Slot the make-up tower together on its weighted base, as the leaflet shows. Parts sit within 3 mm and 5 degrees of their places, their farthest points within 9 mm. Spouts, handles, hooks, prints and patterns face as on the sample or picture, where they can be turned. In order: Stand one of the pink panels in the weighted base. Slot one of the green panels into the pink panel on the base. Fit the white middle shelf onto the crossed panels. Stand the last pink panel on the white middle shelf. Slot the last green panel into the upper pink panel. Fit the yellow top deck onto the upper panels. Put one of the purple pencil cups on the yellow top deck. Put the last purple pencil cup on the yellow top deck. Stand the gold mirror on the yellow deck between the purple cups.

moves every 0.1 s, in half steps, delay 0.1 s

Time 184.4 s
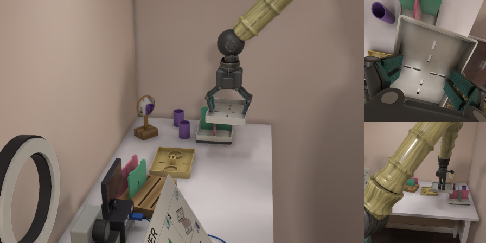C524 R538653623501600499598499480109e626514610

R480492603503492501500e508538544
R480496601503492501500e503540541
R480500597503494501500e497540537
R483508585502496499500e491540530
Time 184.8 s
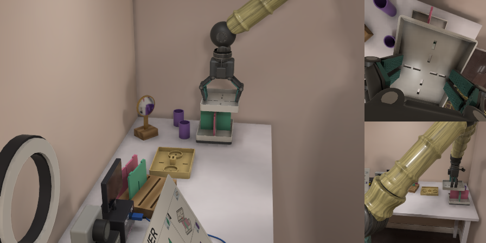C524 R533652646500600499599499485109e629523620

R487514565
R489522545
R494522521
R497520505
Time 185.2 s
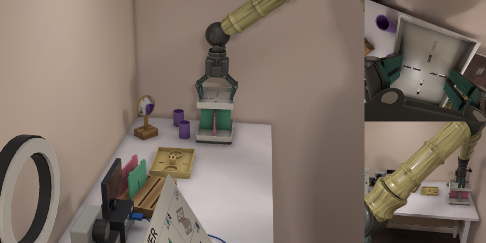C524 R531656660501600500599499486109e626531626

R499514498
R499508498
hold
hold
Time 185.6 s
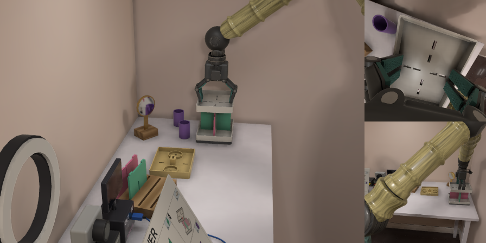C524 R531659660501600500599499486109e624533627

hold
R501500497
R501506497
R501508497
R499508498
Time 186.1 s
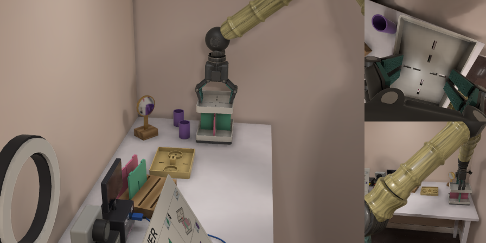C524 R531660660501600500599499486109e624533627

R499508498
R501508497
R501510497
R499514498499500503500
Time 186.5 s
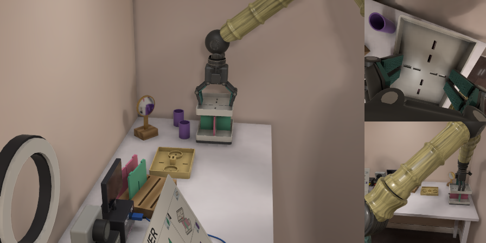C524 R531662660501600500599499486109e623534627

R499520498e502514512
R500524500e497514509
R502520499e494510506
Re497506503
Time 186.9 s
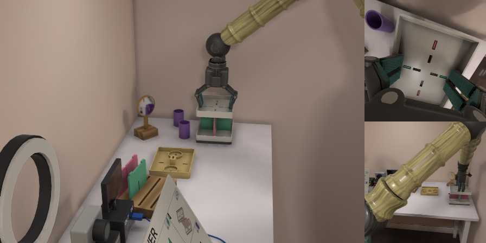C524 R531666660499600500599500486109e623536629

hold
R500508500
hold
R500504500
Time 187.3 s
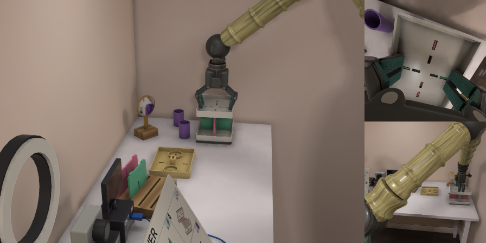C524 R531666660500600500599500486110e622536629

R500502500500498500490
R500500500500498500490
R500502500500500500490
R500510500500500500492
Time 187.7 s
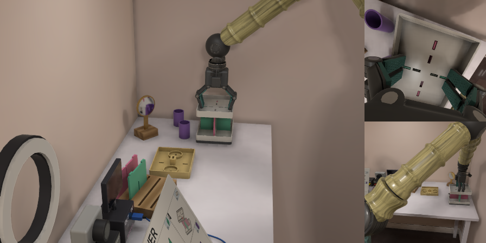C524 R531665660500600500599500487101e623535628

hold
hold
R500514500500500500490
R500508500
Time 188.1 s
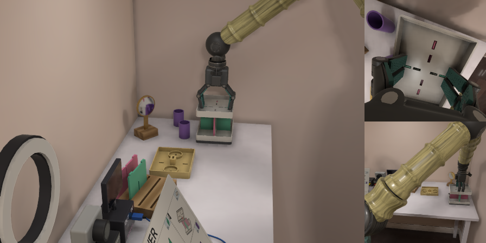C524 R531664660500600500599500487097e623535628

R502506499
R500494500
R499478496
R494456487e512482490
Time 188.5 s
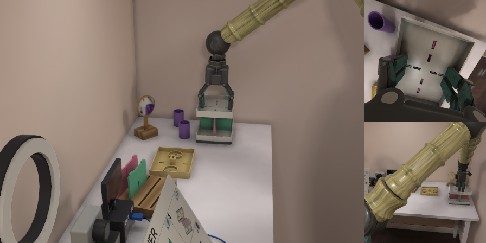C524 R531663660500600500599500487089e624534628

R485444473500500500460e508476485
R466452446500502500460e485472471
R448470422500502500460e461472462
R438482411500504500460e449478458
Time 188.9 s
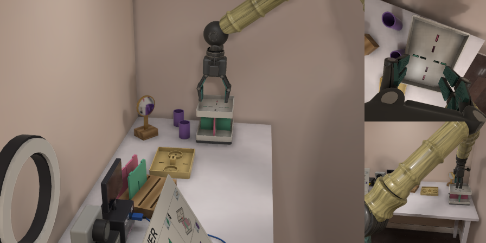C524 R527653654499600500599501486069e624529624

R437486407500506500475e444482455
R441492408500506500500e443486453
R439494406500506500500e441488452
R437496407500506500500e441490452
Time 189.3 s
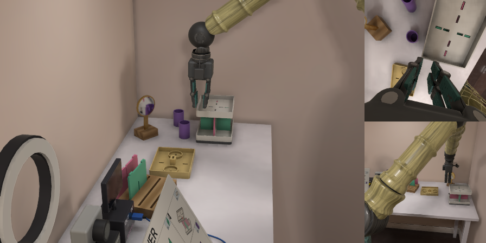C524 R514650634500600500598500483023e612525614

R437498409500506500500e441494452
R439498408498506501500e442496449
R439498408498506501500e443498447
R439498408500506500500e445502446
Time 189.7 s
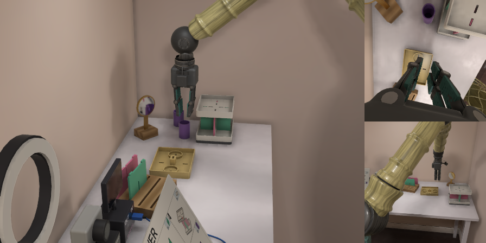C524 R500650614500600500598500478023e598523602

R439498408500506500500e447504446
R439498406500506500500e446506444
R437498409501506502500e446508444
R437500409499506503500
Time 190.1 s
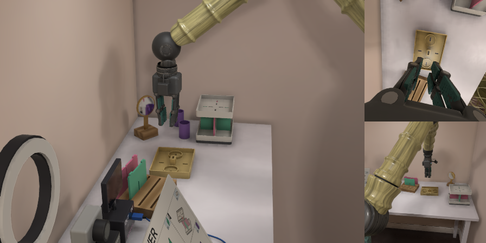C524 R488650596501600500597499474023e586524590

R440502410498506501500
R440504410500506500500e448518441
R437504409e450522441
R443510413501504502500e453524444
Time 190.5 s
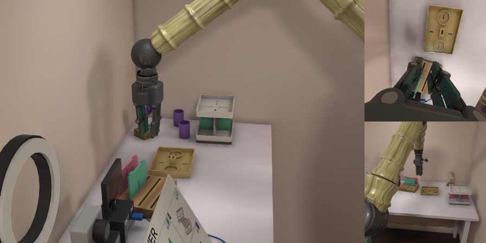C524 R473650573501600500595499469023e574527576

R448514422e456526449
R459520438498502501500
R469524455
R481524474
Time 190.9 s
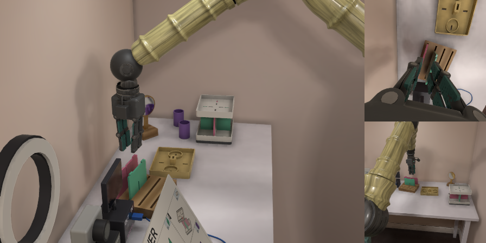C524 R461653556501600500594499467023e564533565

R492522488
R499518498
R503512501
hold
